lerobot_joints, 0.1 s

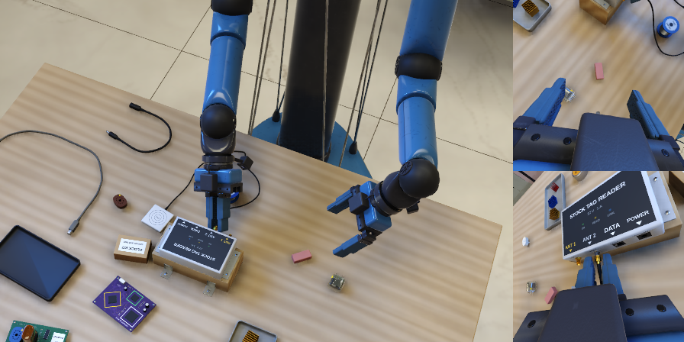R joints -7 -5 93 8 -37 24, 565 -136 58, 75 18 -63, -16 -88 -44, 15. L joints 3 15 89 34 -94 -73, 557 116 125, 15 -56 -82, -97 -25 -1, 94. Torso joints 749. Base. Camera 1398 35 1495, -57 -7 -82, -19 98 5
{"right_j1.pos": -7.1, "right_j2.pos": -5.4, "right_j3.pos": 93.2, "right_j4.pos": 8.0, "right_j5.pos": -37.4, "right_j6.pos": 24.4, "right_grip.pos": 16, "left_j1.pos": 3.2, "left_j2.pos": 14.5, "left_j3.pos": 88.8, "left_j4.pos": 34.4, "left_j5.pos": -94.1, "left_j6.pos": -73.2, "left_grip.pos": 100, "t1.pos": 749.0, "forward.pos": 0.0, "left.pos": 0.0, "turn_left.pos": 0.0}

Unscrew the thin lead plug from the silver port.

{"right_j1.pos": -1.6, "right_j2.pos": -6.0, "right_j3.pos": 90.1, "right_j4.pos": 32.6, "right_j5.pos": -33.0, "right_j6.pos": 9.9, "right_grip.pos": 16, "left_j1.pos": 3.2, "left_j2.pos": 14.5, "left_j3.pos": 88.7, "left_j4.pos": 34.4, "left_j5.pos": -94.1, "left_j6.pos": -73.3, "left_grip.pos": 100, "t1.pos": 749.0, "forward.pos": -0.1, "left.pos": -0.1, "turn_left.pos": 0.0}
